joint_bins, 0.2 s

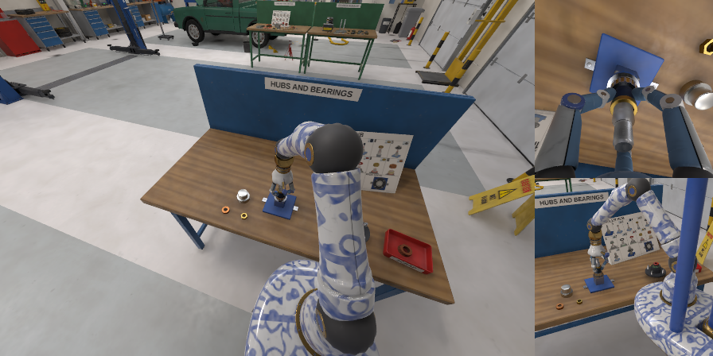R joints -14 34 1 100 0 46 -50, 522 125 106, 0 0 -100, 41 91 0, 25, tips 0 -21 145, 18 11 146, -17 10 145. Torso joints 578. Base. Camera 19 156 761, 67 4 -75, 6 -100 0

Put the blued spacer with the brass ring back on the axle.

128 128 129 128 128 128 126 19 128 112 138 148 140 146 107 139 146 128 128 128 128
